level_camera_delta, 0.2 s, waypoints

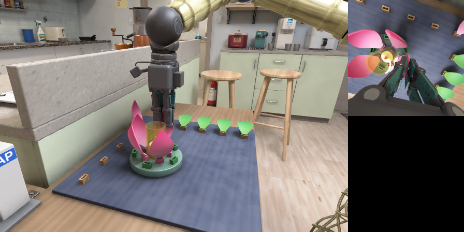R -26 220 536, -1 100 -2, 29 2 96, 7. Base. Camera 331, 0 37 93, 100 -1 0

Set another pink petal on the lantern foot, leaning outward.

R500501500500500500501 B500500500
